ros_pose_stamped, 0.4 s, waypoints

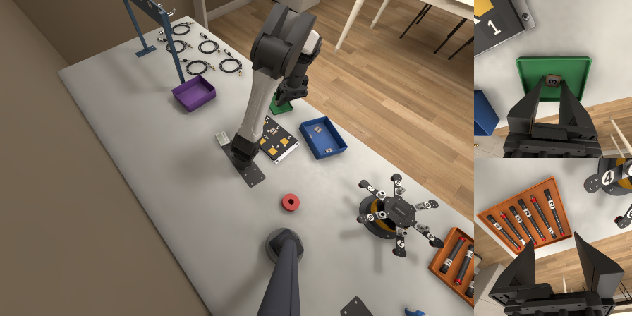R 398 -294 120, 4 2 -100, 4 100 2, 75. L 340 447 17, -1 0 -100, 44 90 0, 34. Camera -125 53 625, 25 38 -89, 84 -55 0
right_pose: {position: {x: 0.3981, y: -0.2943, z: 0.1198}, orientation: {x: 0.021, y: 0.999, z: 0.011, w: 0.022}}
right_gripper: {position: 0.0750}
left_pose: {position: {x: 0.3405, y: 0.4472, z: 0.0167}, orientation: {x: -0.226, y: -0.974, z: 0.002, w: 0.002}}
left_gripper: {position: 0.0340}

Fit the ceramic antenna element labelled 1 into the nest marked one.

left_pose: {position: {x: 0.3378, y: 0.4430, z: 0.0367}, orientation: {x: -0.225, y: -0.974, z: -0.001, w: 0.003}}
